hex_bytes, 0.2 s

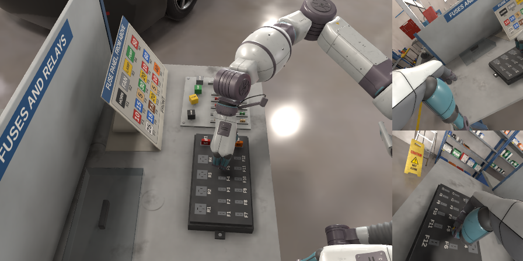R 95 841 556, -1 100 -3, -29 -3 -96, 0, tips 22 49 152, 25 68 154, 9 56 79. L 245 616 154, 0 100 0, 100 0 -4, 119, tips 22 14 152, 30 -130 154, 6 -130 154. Camera 905, 1 77 63, 100 -1 0

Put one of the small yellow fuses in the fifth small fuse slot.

7FC7FD838800800800FFF7FD81B7E78007E77F3800800800800800800800800800000800800800800800800800800800
